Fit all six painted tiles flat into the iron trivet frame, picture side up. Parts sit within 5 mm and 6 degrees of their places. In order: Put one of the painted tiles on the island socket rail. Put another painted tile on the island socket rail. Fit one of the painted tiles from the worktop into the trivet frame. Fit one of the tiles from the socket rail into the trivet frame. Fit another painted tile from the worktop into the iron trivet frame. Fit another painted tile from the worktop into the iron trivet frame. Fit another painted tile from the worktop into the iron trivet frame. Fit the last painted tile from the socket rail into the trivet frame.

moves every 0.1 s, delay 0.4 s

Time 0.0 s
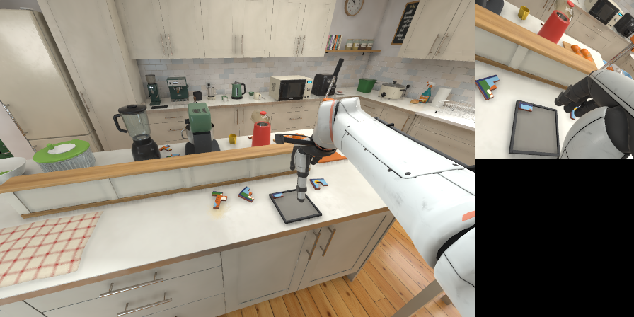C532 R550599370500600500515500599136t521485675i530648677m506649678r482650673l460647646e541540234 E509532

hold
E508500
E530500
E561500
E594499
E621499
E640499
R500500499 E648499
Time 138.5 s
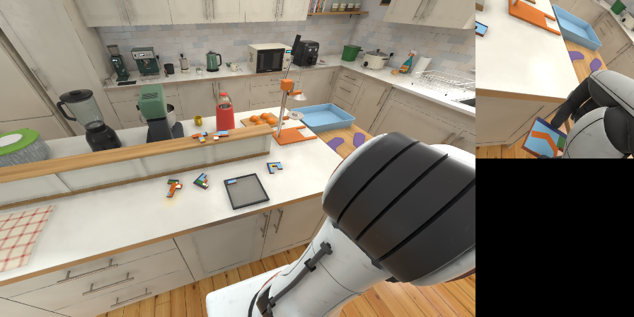C541 R616649353500600500527500596030t521531677i521601678m509564589r486561579l469559572e535536273 E483541

R474504519501509499500
R476504517500508500500
R477504517500508500500
R479504515501507500500
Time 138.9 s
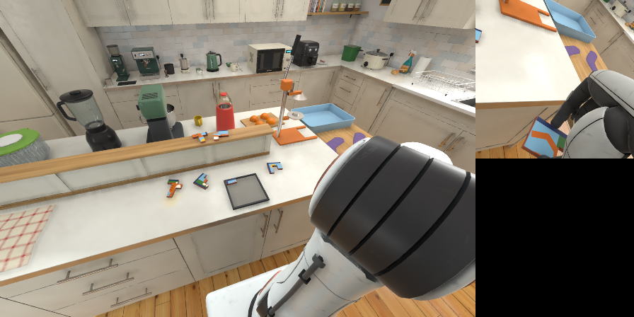C541 R605652361499600499540501592030t521531677i521601678m509564589r486561579l469559572e530535271 E483541

R481503514501506500500
R482503513501506501500
R481504513501507501500
R480504513501507500500
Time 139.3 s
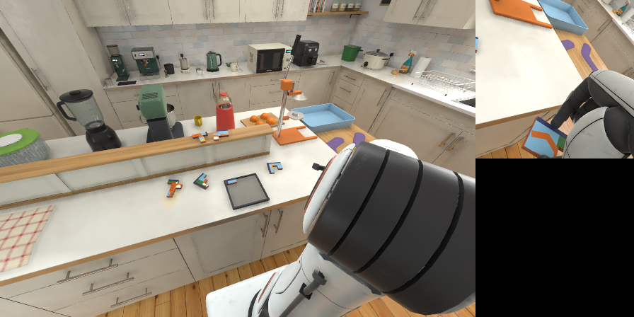C541 R595655369500600499552501586030t521531677i521601678m509564589r486561579l469559572e528535270 E483541

R479504512500507500500
R479504512500507500500
R478504512501507500500
R470506513501510501500
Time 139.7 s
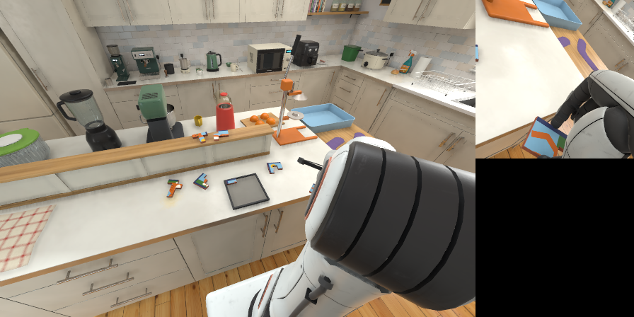C541 R587656375499600500559500580030t521531677i521601678m509564589r486561579l469559572e528535270 E483541

R463507514500512501500
R458508514500513500500
R454509512501513500500
R452509509501513501500
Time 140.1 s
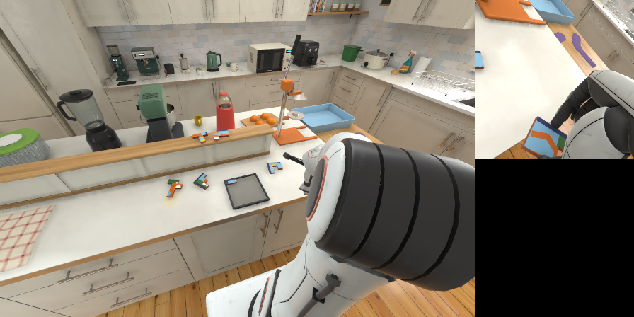C541 R578658380500600501567500574030t521531677i521601678m509564589r486561579l469559572e529535272 E483541

R452509507500514501500
R451509507500514501500
R451510508499514502500
R457510506499514502500
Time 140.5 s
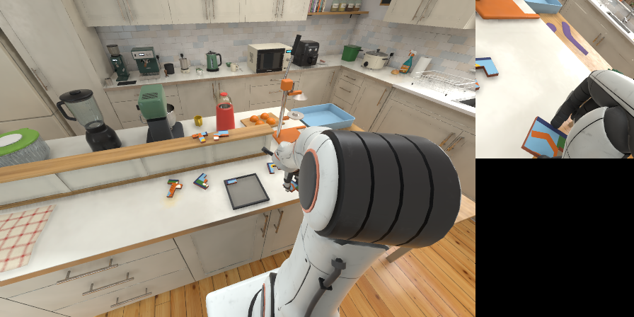C541 R560662386500600501580499559030t521531677i521601678m509564589r486561579l469559572e528536279 E483541

R465509505499512502500
R475509503500507502500
R483510502
R491507501
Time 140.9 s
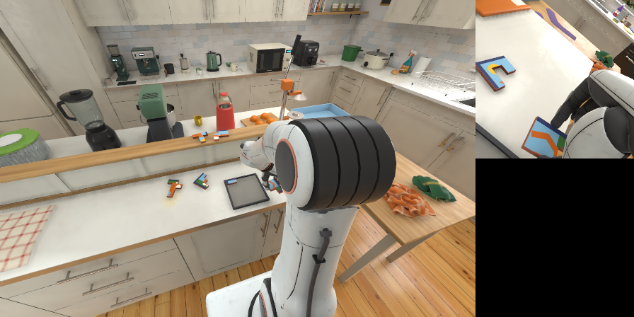C541 R539666389501600502591498541030t521531677i521601678m509564589r486561579l469559572e524538290 E483541

hold
hold
hold
hold
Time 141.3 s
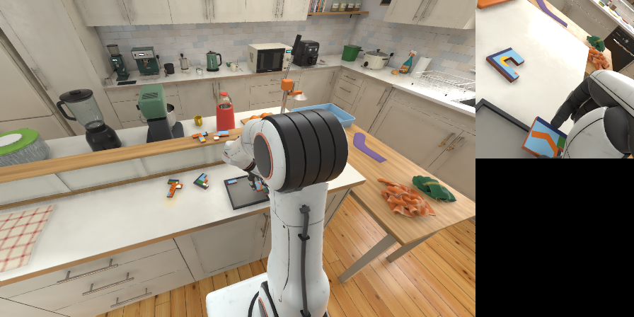C541 R527670391501600502596499530030t521531677i521601678m509564589r486561579l469559572e519541298 E483541

hold
R501499499500501500500
R502499499
hold
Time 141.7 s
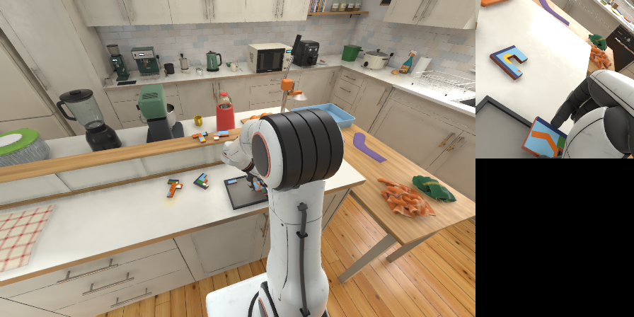C541 R526671391500600502595499530030t521531677i521601678m509564589r486561579l469559572e518541299 E483541

hold
hold
R498507499500499497500
R496514500501499494500
R496514501501500495500
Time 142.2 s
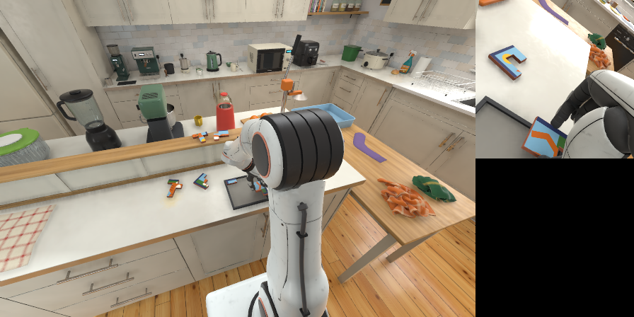C541 R526671391500600502596500529030t521531677i521601678m509564589r486561579l469559572e518541299 E483541

R498509500501500497500
R500506499
R500506499
R500506500
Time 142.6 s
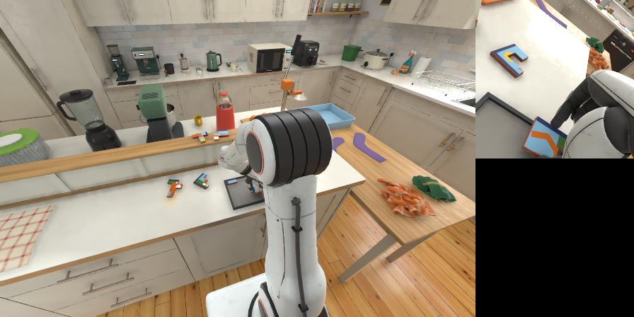C541 R525675391505600502595494530030t521531677i521601678m509564589r486561579l469559572e517542302 E483541

R500505499
R501502499
R501500499
hold
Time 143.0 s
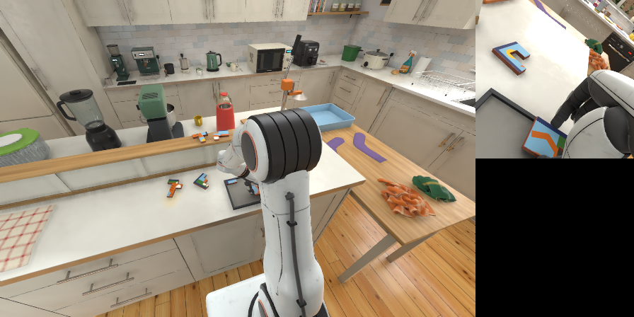C541 R525678392507600503595493530030t521531677i521601678m509564589r486561579l469559572e515544305 E483541

hold
Rt501513498i502488498
Rt500499500i500499500
Ri500501500
Rt500499500i500501500
Rt500498500i500503500
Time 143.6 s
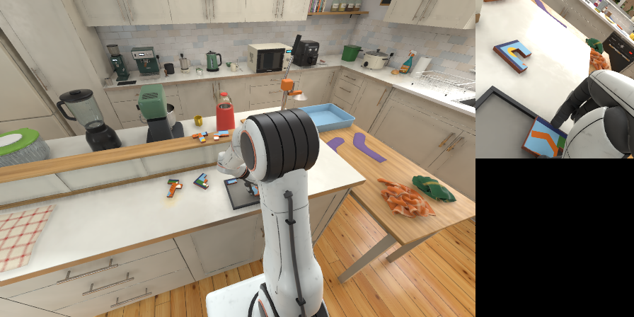C541 R525680392507600503595493530030t521531677i521601678m509564589r486561579l469559572e514545306 E483541

Rt500497500i500503500
Rt500494500i500507500m500498506r500498505l501498503
Ri500505500m500497510l501496505
Rm500497511r500496506l501497507
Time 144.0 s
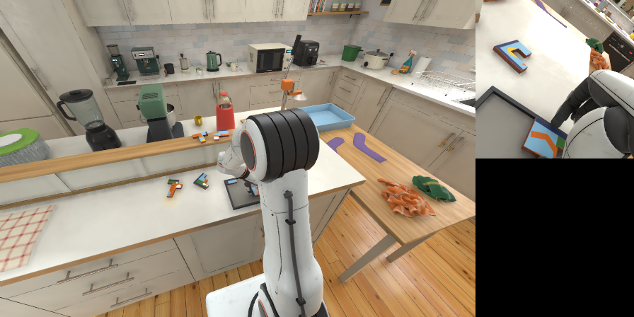C541 R525680392507600503595493530032t521529677i521602678m509564589r486561579l469559572e515544306 E483541

Rm500500509r500499507
Rt501500500m500501506
Rr500500506l500500502
Rm500500502r500500503l500500502
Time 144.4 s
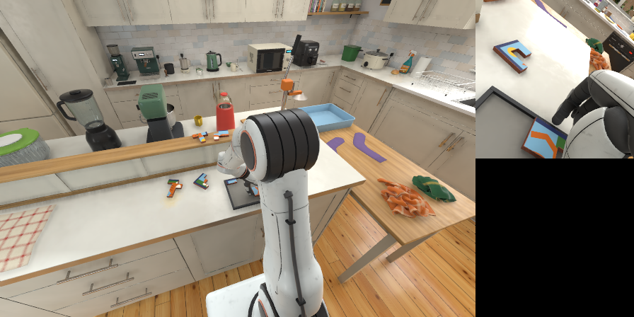C541 R525680392507600503595493530040t521524677i521608678m509561597r486559584l470556576e515544306 E483541

Rr500500503l500500502
Rl501500503
R500494499t500496500i500505500
R500483499t500490500i500511500
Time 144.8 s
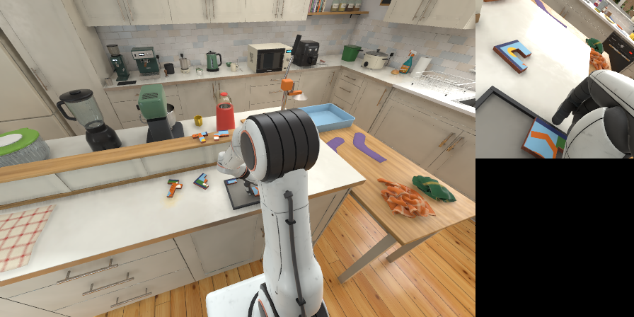C541 R525680392507600503595493530040t521524677i521609678m509562604r486557591l469556581e515544306 E483541

R498474501t500485500i500515500l500500501
R494469504500498500500t500483500i500517500
R491470507499494500500
R489473509499488500500
R487472511499483501500
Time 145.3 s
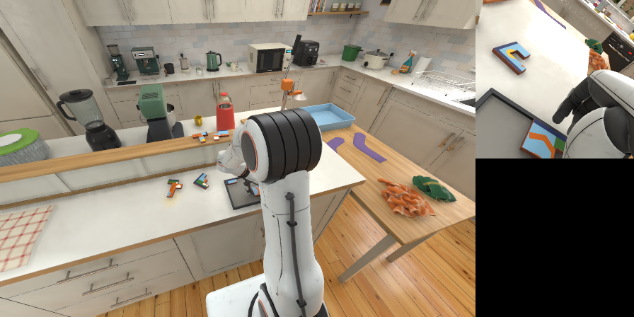C541 R525677392507600503595493530047t521520677i521614678m509562605r486557593l470555584e515543304 E483541

R485468512500481501500
R483466514500482501500
R481466515500482501500
R479469516500481501500
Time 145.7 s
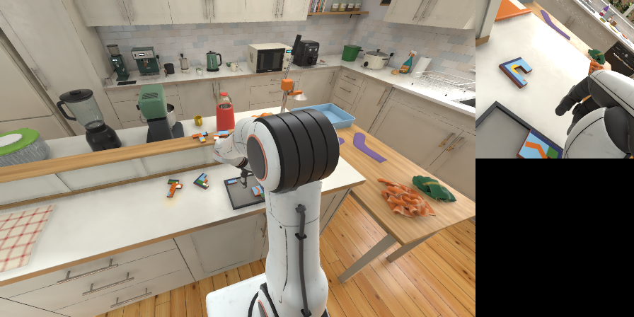C541 R521664395507600503592493539071t521503677i521630678m509562605r486557593l470555585e517541297 E483541

R478471517500482501500
R477476518500482501500
R475479521500481501500
R472484523500481501500
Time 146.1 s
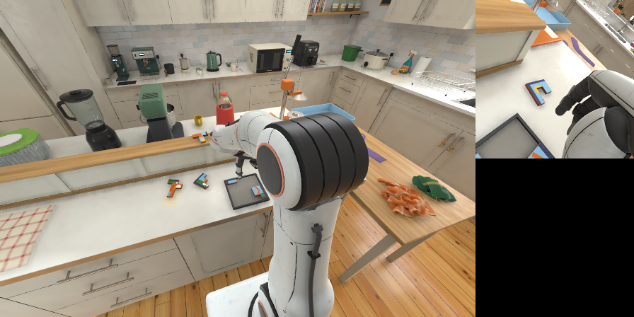C541 R513650401505600503577494563072t521503677i521631678m509562605r486557593l470555585e520538289 E483541

R470488523500482501500
R469492524500482501500
R469494526500482501500
R468495527500482501500
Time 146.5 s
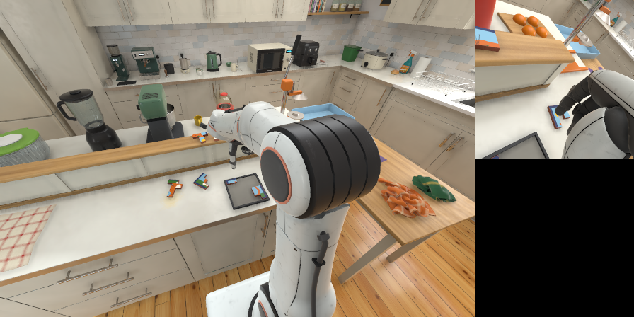C541 R502639410503600504556495582072t521503677i521631678m509562605r486557593l470555585e520537287 E483541

R468495526500482502500
R467495526500481502500
R467495527500481502500
R468496526500482502500
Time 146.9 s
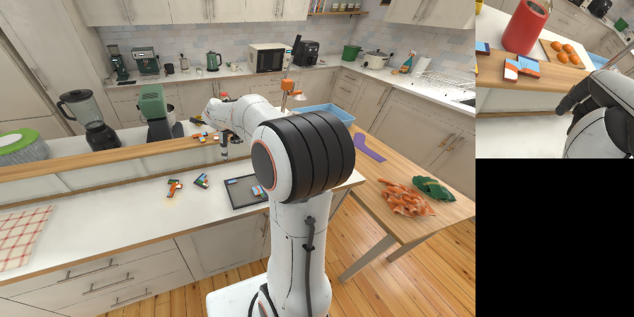C541 R489635421503600503531496595072t521503677i521631678m509562605r486557593l470555585e518539294 E483541

R469495526500482502500
R469495525500481502500
R470496524500482502500
R474498521500483502500
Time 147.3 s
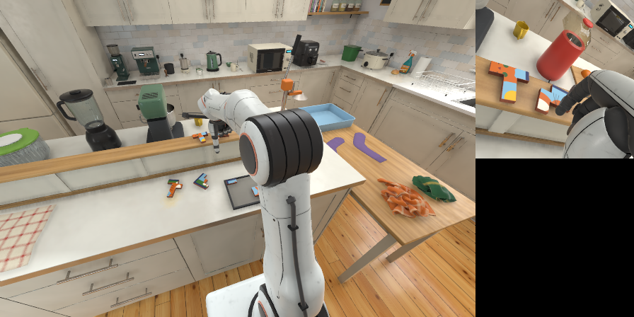C541 R474633432502600502504498600072t521503677i521631678m509562605r486557593l470555585e514544304 E483541

R479499517500484502500
R484502513501488502500
R486506511
R490507508
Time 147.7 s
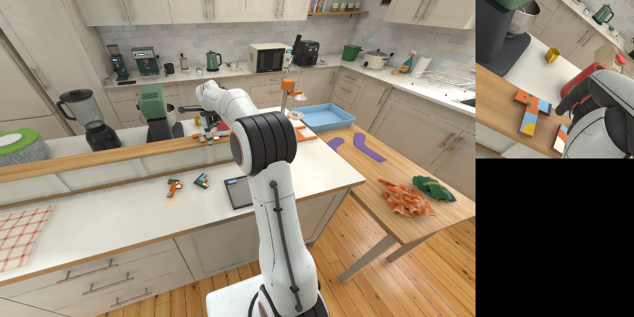C541 R460631443501600501476500597072t521503677i521631678m509562605r486557593l470555585e509551316 E483541

R495504503500500501500
hold
hold
hold
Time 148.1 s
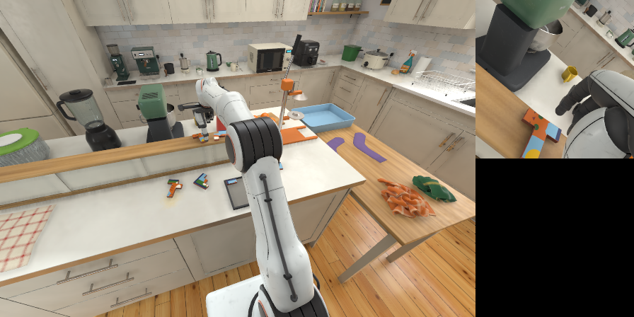C541 R452632450501600501459499591072t521503677i521631678m509562605r486557593l470555585e507558324 E483541

R500501499t500504500i500496500
R499501499
R498502498t500504500i500496500
R499503498t500504500i500496500
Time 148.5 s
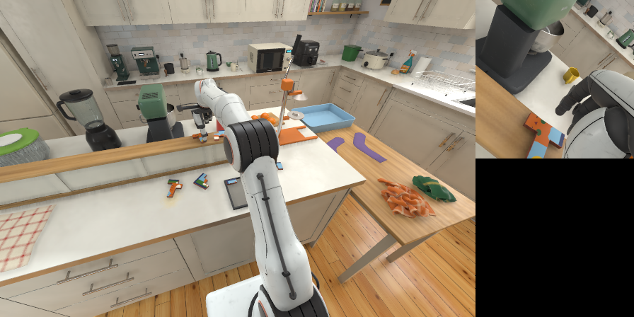C541 R450633451500600501459499591072t521503677i521631678m509562605r486557593l470555585e506560325 E483541

R500506498t500504500i500496500
R501508499t500504500i500496500
R501509500t500504500i500495500
R501507500t500504500
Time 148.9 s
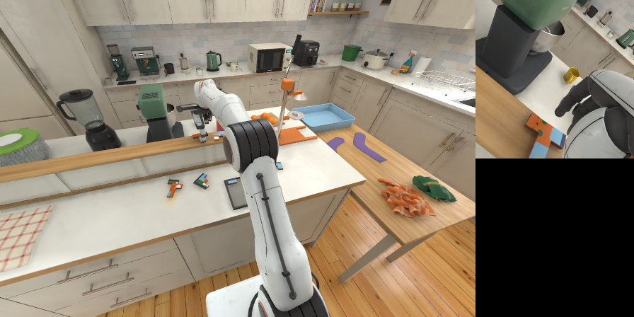C541 R450634451500600501459499591067t521506677i521627678m509562605r486557593l470555585e506560325 E483541

R501505499t500504500i500495500
R501502499t500504500i500495500
R501501499t500504500i500495500
R501501499t500499500i500495500
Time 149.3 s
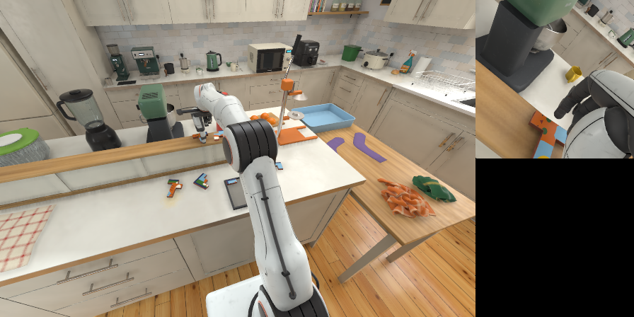C541 R449637451500600501459499591059t522511677i521621678m509562605r486557593l470555585e505560326 E483541

R501501499t500504500
R501502499t500514499i501486499m500500496r500500497l501501497
Rt501525497i502478497r500500496l501501496
Rt501526497i502476497m500500495r500500496
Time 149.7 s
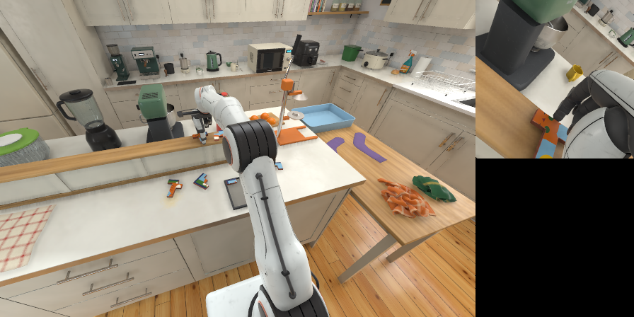C541 R449639451500600501459499591053t522514677i521616678m509562605r486557593l470555585e505560326 E483541

Rt502528496i503474496m500500495r499500496l501501496
Rr499500496
Rm500500496r500501496l500501497
Rt501527497m500500496r500501496l500501497
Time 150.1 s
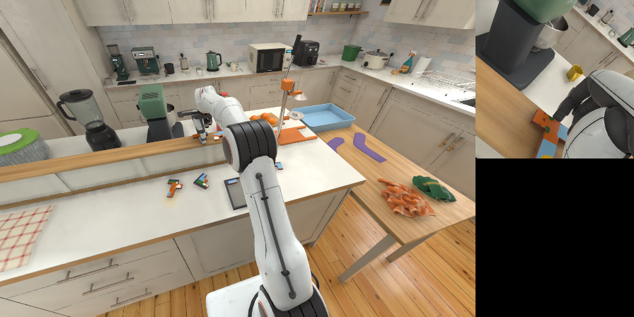C541 R449640451500600501459499591051t521515677i521614678m509562602r486558591l470556582e505560326 E483541

hold
Rm500500496r500501496l500501497
R501499498
R501493498m500501497r500501497l500501497
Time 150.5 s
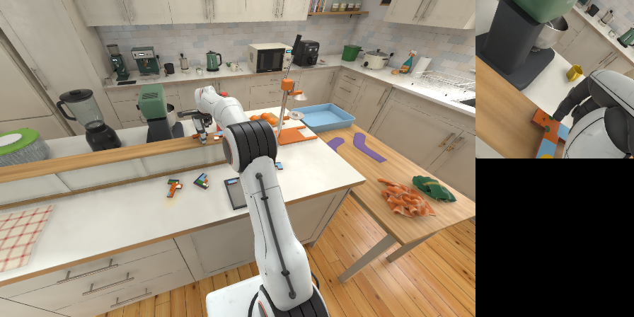C541 R449640451500600501459499591050t522516676i522614678m509562597r486558586l470557578e505560326 E483541

R502486498t502527497m500502498r499502498
R508480494
R515479489500498500500
R519485486500492500500
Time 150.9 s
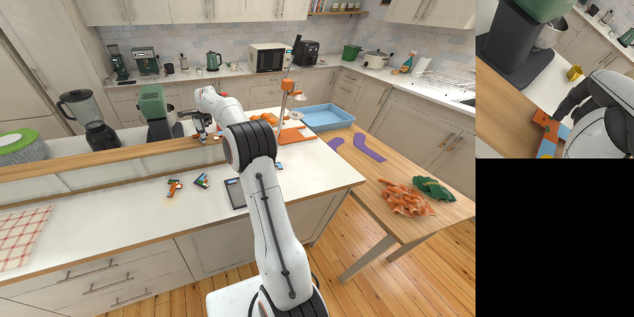C541 R449640451500600501460499591050t521516677i522614678m509562592r486559582l469559574e505560326 E483541

R521492485500486500500
R524497483500483501500
R527497481499482501500
R531498478499482501500
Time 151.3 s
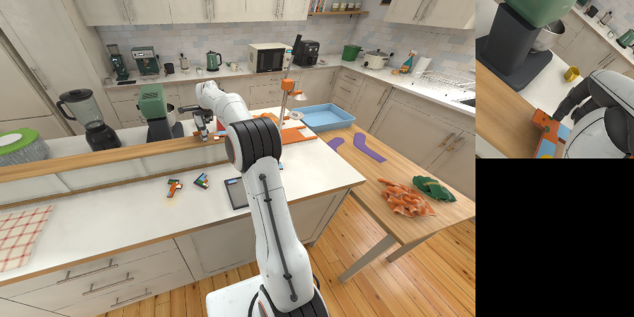C541 R453633448500600501458499591051t521516677i522614678m509564590r486560580l469559572e508557323 E483541

R532501477499482501500
R531504477499482500500
R530507478499482500500
R529511480498482500500
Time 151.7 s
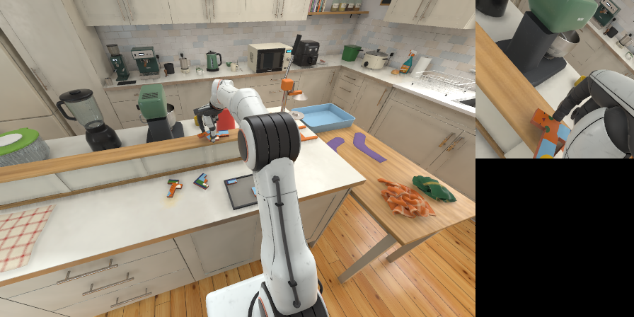C541 R462631441499600502438498579051t521516677i522614678m509564590r486560580l469559572e514552318 E483541

R528516480498482500500
R526521481498482500500
R525524482498481500500
R523527483498482500500
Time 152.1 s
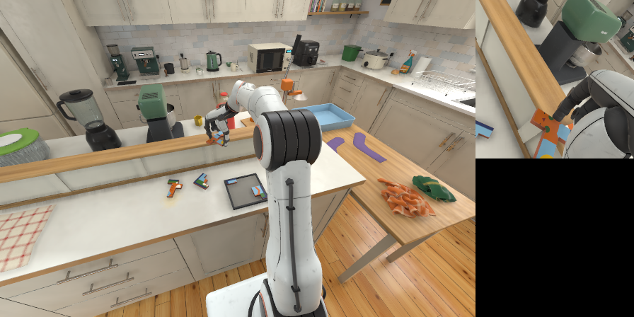C541 R475633432499600502420498560051t521516677i522614678m509564590r486560580l469559572e521548314 E483541

R523529484499482500500
R522530484499482500500
R522530484498482500500
R522530484498482500500t503527497i501474496m500500499r500501499
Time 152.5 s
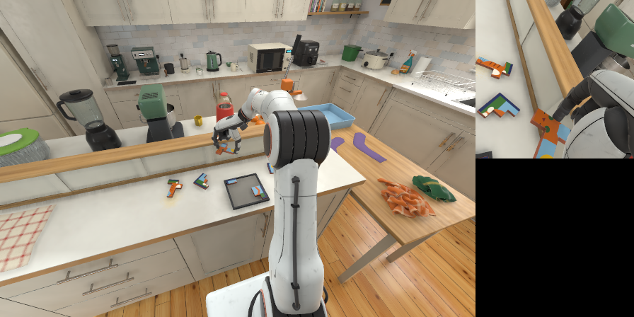C541 R486641424498600501406498535051t521516677i522614678m509564590r486560580l469559572e525550317 E483541

R521530484499481500500
R520528485499482499500
R518526487498482499500
R515521489498485500500
